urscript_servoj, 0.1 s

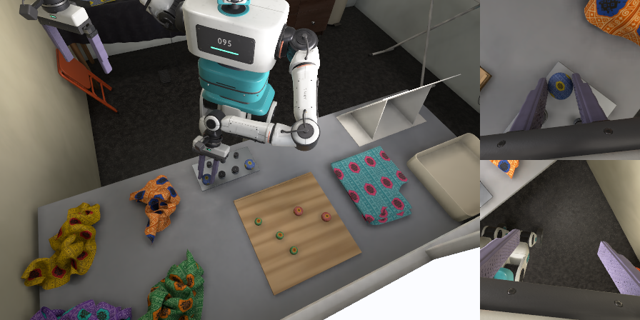R joints -12 131 32 96 -48 98 -155, 385 -356 424, 0 0 -100, 0 -100 0, 128. L joints 70 22 -97 110 -136 83 92, 447 38 45, 41 -1 -91, -2 -100 0, 40. Torso joints 382. Base. Camera 858 283 954, -50 -14 -85, -34 94 5
servoj([-0.2164, 2.2827, 0.5573, 1.6777, -0.8456, 1.7106, -2.6981]) # right
rq_move(0) # right
servoj([1.2281, 0.3825, -1.6943, 1.9202, -2.3800, 1.4521, 1.6091]) # left
rq_move(175) # left
set_torso([0.382])
set_base([0.000, 0.000, 0.0000])

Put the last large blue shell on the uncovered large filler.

servoj([-0.2178, 2.2834, 0.5572, 1.6768, -0.8456, 1.7101, -2.6986]) # right
servoj([1.2156, 0.3814, -1.7029, 1.9094, -2.3961, 1.4392, 1.6098]) # left
rq_move(176) # left
set_base([0.000, 0.000, 0.0002])
